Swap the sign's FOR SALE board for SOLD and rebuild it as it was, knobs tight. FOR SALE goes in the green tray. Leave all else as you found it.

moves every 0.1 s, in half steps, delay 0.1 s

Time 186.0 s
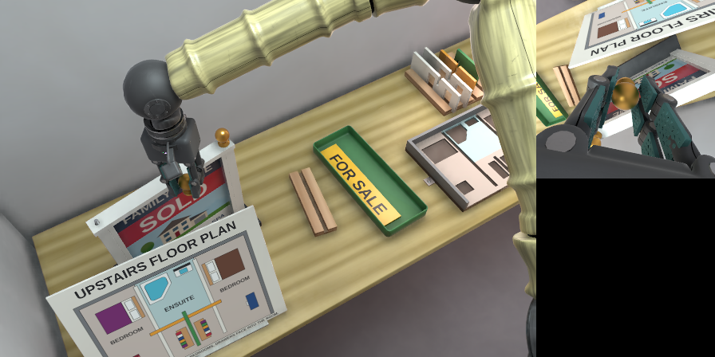C555 R445689384501600499400501496029e559604408

R399502489500402503500e412542492
R399502489500402503500e412542486
R400504488500404503500e412542482
R403502487502406501500e415542479
R407502488502410501500e417542476
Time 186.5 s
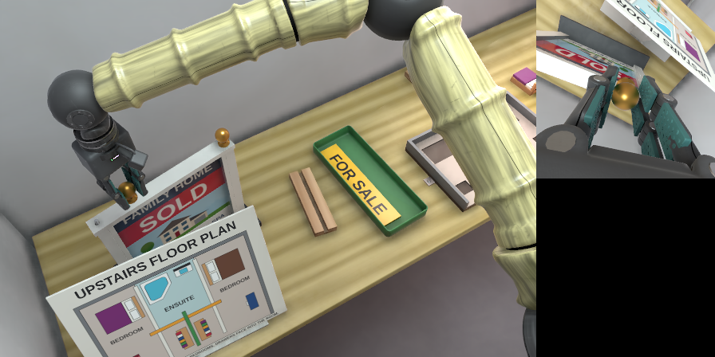C555 R418690381501600500443500418029e535615403

R412502489500414503500e423540472
R429504493500432503500e440532476
R451502494502452501500e456524481
R475500496502474501500e477512490
Re495502496
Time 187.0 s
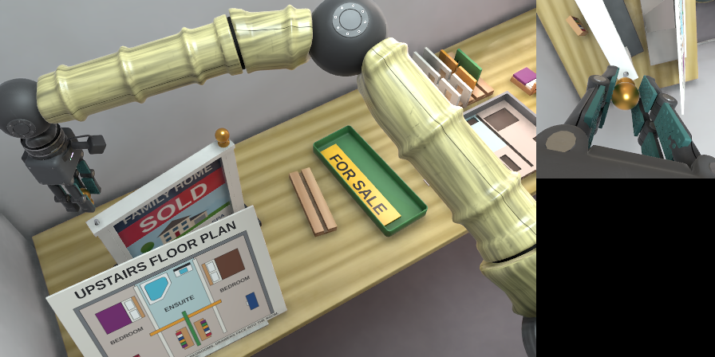C555 R402690379501600500496500400029e520623398

R500498500
hold
R498502499
R501518498500498500500
R501536498500494500500
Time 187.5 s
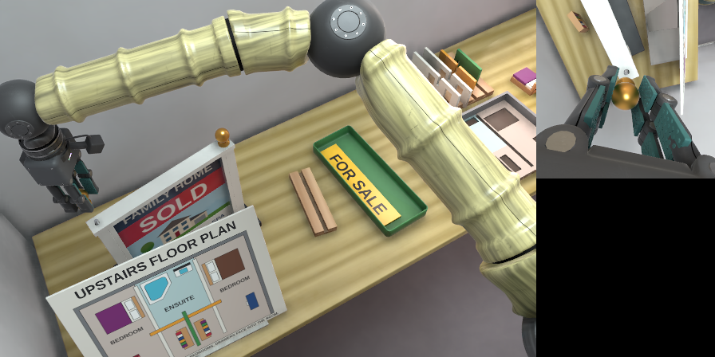C555 R402692379500600500497500400029e520623398

R502548501500492500500
R502552501500492500500
R501542498499494502500
R501528498
R501520498e498514506
